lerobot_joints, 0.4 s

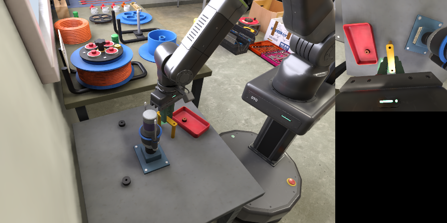R joints 18 52 93 0 34 -114, 490 -205 764, 0 0 -100, 99 10 0, 18. Torso joints 429. Base. Camera 818 179 1265, -47 -55 -69, -78 62 4
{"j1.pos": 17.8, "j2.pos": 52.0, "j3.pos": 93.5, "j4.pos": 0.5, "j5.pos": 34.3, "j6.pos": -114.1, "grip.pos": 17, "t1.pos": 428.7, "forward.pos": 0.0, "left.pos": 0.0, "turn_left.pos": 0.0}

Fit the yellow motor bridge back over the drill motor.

{"j1.pos": 16.6, "j2.pos": 49.0, "j3.pos": 92.4, "j4.pos": -0.3, "j5.pos": 38.3, "j6.pos": -110.8, "grip.pos": 0, "t1.pos": 428.8, "forward.pos": 0.1, "left.pos": 0.0, "turn_left.pos": 0.0}
